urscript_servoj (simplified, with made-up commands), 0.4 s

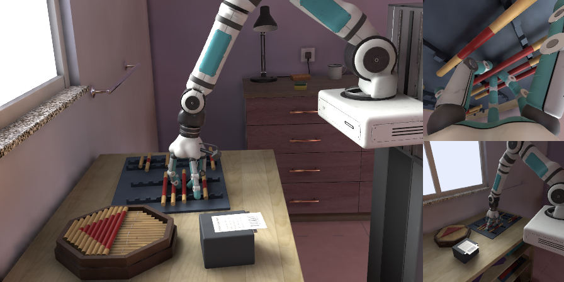R joints 9 41 112 2 17 -7, 577 -79 30, 17 -2 -98, 98 -8 17, 18, tips 0 -17 147, 113 -37 129, 10 14 146, -10 14 147, -111 -37 130. Torso joints 713. Base. Camera 649 1249 588, -11 -94 -31, -99 13 -4
servoj([0.1582, 0.7122, 1.9581, 0.0436, 0.2961, -0.1162])
rq_move(226)
set_thumb([0.000, -0.017, 0.147])
set_index([0.113, -0.037, 0.129])
set_middle([0.010, 0.014, 0.146])
set_ring([-0.010, 0.014, 0.147])
set_little([-0.111, -0.037, 0.130])
set_torso([0.713])
set_base([0.000, 0.000, 0.0000])

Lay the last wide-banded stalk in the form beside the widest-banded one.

rq_move(239)
set_thumb([0.000, -0.013, 0.145])
set_index([0.112, -0.037, 0.130])
set_middle([0.008, 0.012, 0.145])
set_ring([-0.008, 0.010, 0.145])
set_little([-0.112, -0.037, 0.129])
